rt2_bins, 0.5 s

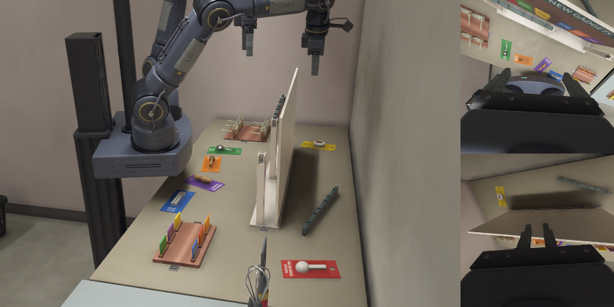R 577 -155 430, 9 26 -96, -29 -92 -28, 24. L 378 -14 471, 0 0 -100, 0 -100 0, 110. Base. Camera 203 -1453 717, 7 91 -40, 100 -8 0

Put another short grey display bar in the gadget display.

0 128 129 128 128 128 128 200 128 128 128 128 128 128 0 166 55 149
